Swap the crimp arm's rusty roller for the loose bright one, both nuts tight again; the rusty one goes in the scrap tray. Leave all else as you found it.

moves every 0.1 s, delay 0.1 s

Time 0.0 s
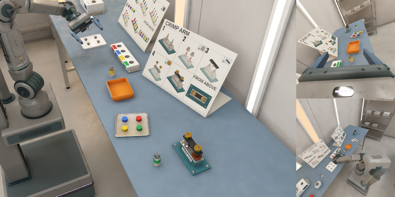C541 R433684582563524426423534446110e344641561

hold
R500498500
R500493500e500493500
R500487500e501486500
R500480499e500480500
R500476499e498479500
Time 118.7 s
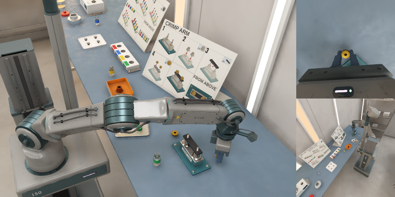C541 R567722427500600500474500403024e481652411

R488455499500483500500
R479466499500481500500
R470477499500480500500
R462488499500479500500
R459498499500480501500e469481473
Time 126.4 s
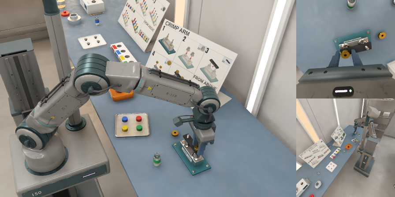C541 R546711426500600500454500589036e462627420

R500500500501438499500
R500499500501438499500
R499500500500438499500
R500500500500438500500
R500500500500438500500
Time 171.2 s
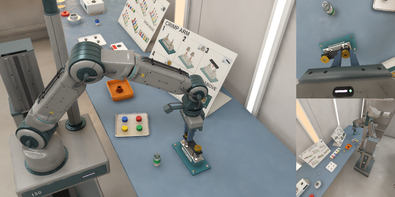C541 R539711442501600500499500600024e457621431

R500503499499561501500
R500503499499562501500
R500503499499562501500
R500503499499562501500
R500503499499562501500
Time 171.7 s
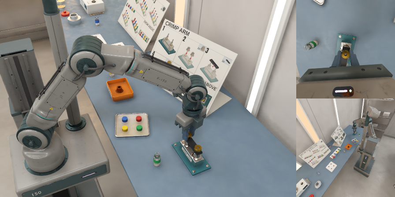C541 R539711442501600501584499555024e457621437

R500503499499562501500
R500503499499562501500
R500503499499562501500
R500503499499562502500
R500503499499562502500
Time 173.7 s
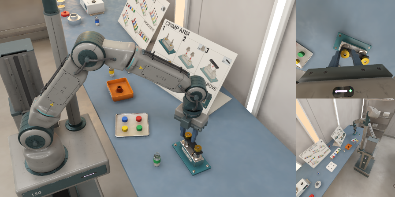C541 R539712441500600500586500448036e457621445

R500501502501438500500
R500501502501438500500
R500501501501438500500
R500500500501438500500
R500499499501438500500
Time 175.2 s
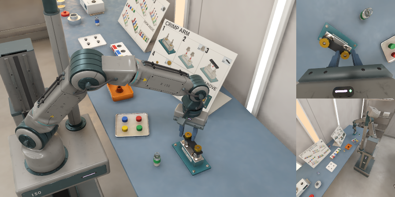C541 R539712443498600499402498520036e459624422

R498500497502437498500
R499499496502438499500
R500501497501438500500
R499499497501438499500
R500499499501438499500
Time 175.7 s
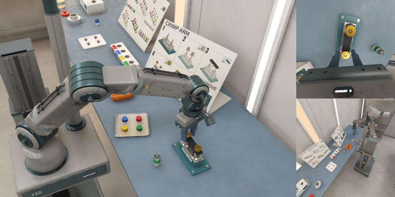C541 R539712442500600500431500428036e460626414

R501500500501438500500
R500500501500438500500
R500499502500442499500
R499499501500463499500
R500500500501486500464
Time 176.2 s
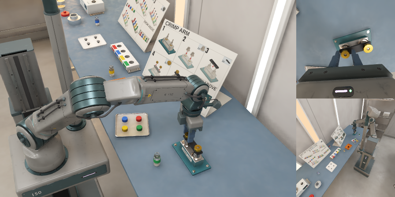C541 R539712442500600500530499405036e461632405

R500500500
R501500499500500500500
hold
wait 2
R500500499500525500500
R500500500499549500500
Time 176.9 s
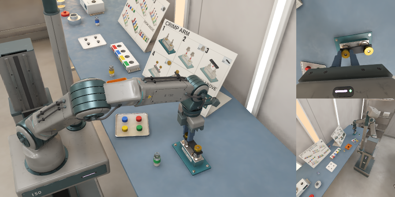C541 R538712442500600500535500406024e462632404

R500501500499561501500
R500501499499561501500
R500501499499561500500
R500501499499560500500
R500501499499560501500
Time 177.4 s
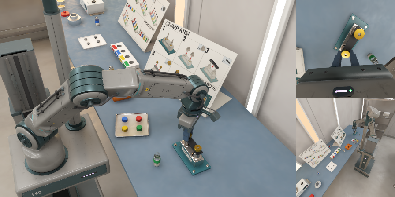C541 R539712442500600500441500419024e460627412

R500502499499560501500
R500502499499561501500
R500502499499561501500
R500502499499560501500
R500502499499560501500
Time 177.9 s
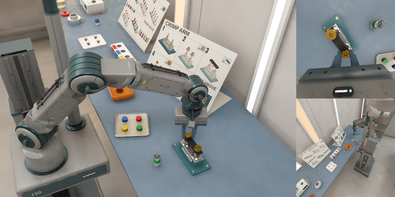C541 R539712442501600500401501516024e458623421

R500502499499560502500
R499502499499561502500
R499502499499561501500
R499502499499560501500
R499503499499560501500
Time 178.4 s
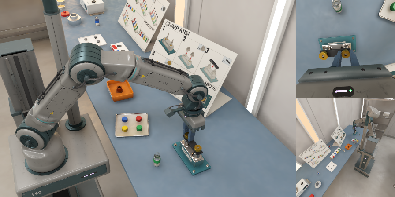C541 R539712442501600500468500595024e458621429

R499503499499560501500
R499503499499560501500
R499503499499560501500
R499503499499561501500
R500503499499561501500
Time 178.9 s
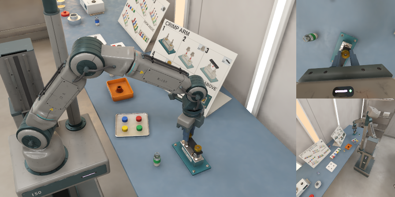C541 R539712442501600500577499564024e457621437

R500503500499560501500
R500503500499560501500
R500503500499560501500
R500503499499560501500
R500503499499560501500
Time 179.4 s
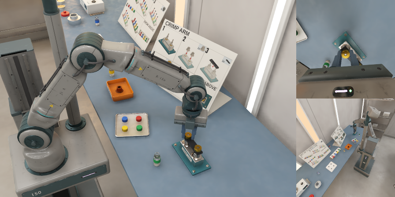C541 R539712442501600500592499461024e457621444

R500503499499561501500
R501503499499561501500
R501503499499556501500
R501503499499536501500
hold
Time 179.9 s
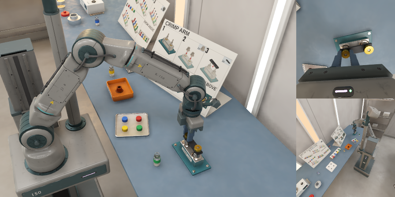C541 R539712442500600500521500402024e457622450

R501503499500504500500
hold
R501503499500502500520
hold
R500503500
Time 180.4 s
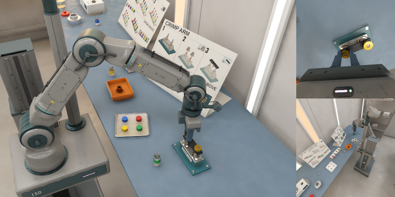C541 R539712442500600500509500400036e457622451

hold
R499500500
R498486500500498499500
R496469500500497495540
R491462501500495488540
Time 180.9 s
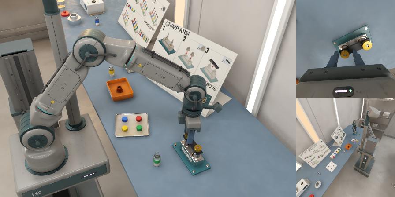C541 R539710442501600500509499400044e456621451

R486465500500493483540
R485467500500492481526
R485467500499492480500
R485467500498493480500
R485469500498493481500
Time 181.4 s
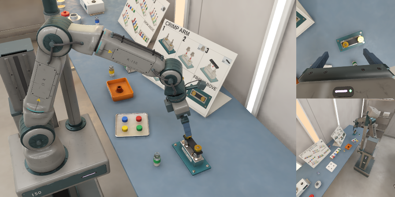C541 R533692442530595501519495402110e432608445

R491480499499496488500
R497493500
hold
hold
hold
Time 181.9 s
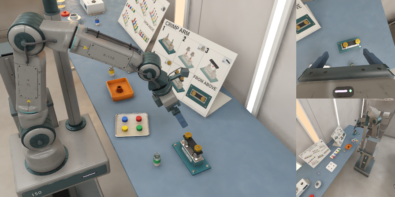C541 R529683442546589501524489403110e418604441

hold
hold
hold
hold
hold
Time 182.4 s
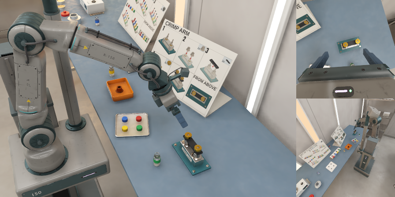C541 R529683442546589501524489403110e418604441

hold
hold
hold
hold
hold
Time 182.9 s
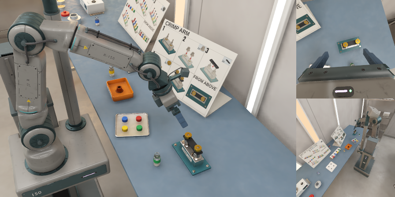C541 R529683442546589501524489403110e418604441

done
